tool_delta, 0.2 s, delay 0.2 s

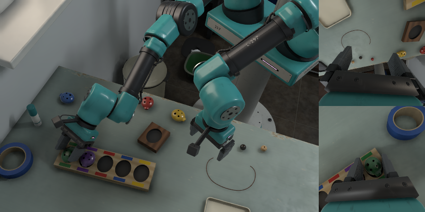R -241 918 492, -51 64 -58, -75 0 66, 49. L 172 804 471, 0 100 0, -66 0 75, 94. Camera 963, 3 81 59, 100 -4 0

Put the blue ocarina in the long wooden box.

R519517469488496515515 L500500500
